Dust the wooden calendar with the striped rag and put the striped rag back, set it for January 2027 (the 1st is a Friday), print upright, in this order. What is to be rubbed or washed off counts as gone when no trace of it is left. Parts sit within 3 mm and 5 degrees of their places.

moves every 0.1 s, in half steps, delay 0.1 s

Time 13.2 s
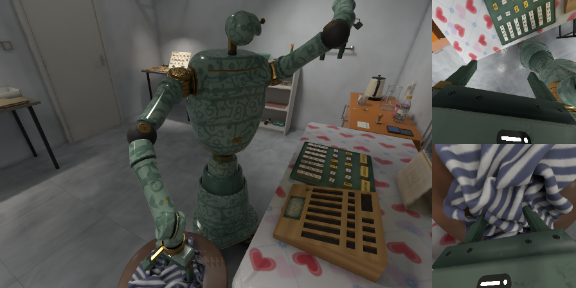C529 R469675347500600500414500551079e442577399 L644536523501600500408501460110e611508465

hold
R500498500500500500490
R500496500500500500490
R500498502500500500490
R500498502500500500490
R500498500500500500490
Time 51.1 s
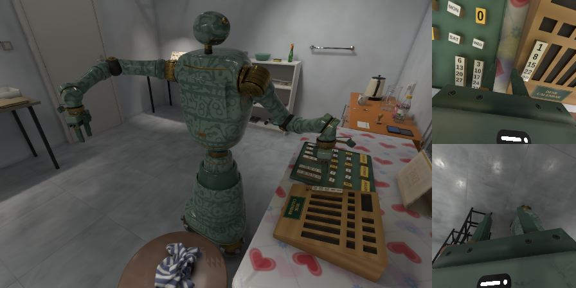C529 R342619474499600500499500600056e367545540 L615638427513599491449499414031e592608496

L537508602506500507500e464492564
L539508600505500505503e463492559
L537508602505500505500e463492552
L537508602503500505500e464492546
L537506602503500505500e466492539
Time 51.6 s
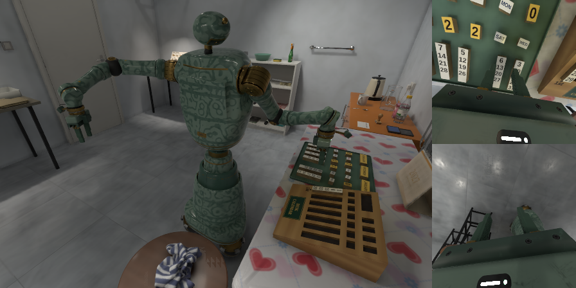C529 R342619474499600500499500600056e367545540 L625640455508600495450499414034e582606513

L537506600505500505503e473490533
L537508602505500503500e476490529
L537506602505500503500e481490523
L537506602505500505500e488490519
L537508600503500505504e495490514
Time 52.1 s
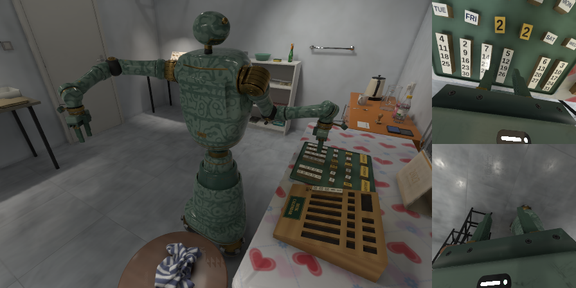C529 R342619474499600500499500600056e367545540 L635642482503600498449500414037e575604522

L536512596503500505500e498492509
L534516586505500503500e503494503
L523524558e501504496
L510528524e497514488
L503520503
